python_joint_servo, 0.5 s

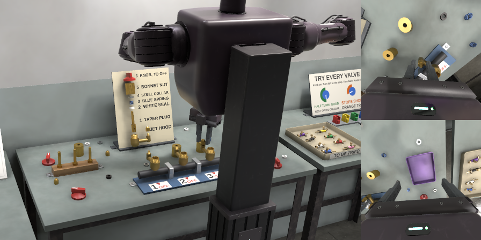R joints 85 78 -101 108 -75 -6 -55, 395 -386 174, 0 0 -100, -10 -100 0, 110. L joints 75 -7 -107 86 -74 -14 127, 323 -105 100, 0 0 -100, -83 -56 0, 27. Torso joints 846. Base. Camera -1121 741 896, 82 -42 -40, -43 -90 6
right.servo_j([1.484, 1.364, -1.771, 1.891, -1.305, -0.110, -0.958])
right.gripper.move(0.110)
left.servo_j([1.310, -0.126, -1.871, 1.502, -1.288, -0.239, 2.224])
left.gripper.move(0.027)
torso.move(0.846)
base.move(0.000, 0.000, 0.000)

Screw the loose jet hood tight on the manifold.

right.servo_j([1.483, 1.363, -1.772, 1.890, -1.304, -0.110, -0.958])
left.servo_j([1.347, -0.133, -1.910, 1.516, -1.245, -0.206, 2.051])
left.gripper.move(0.010)
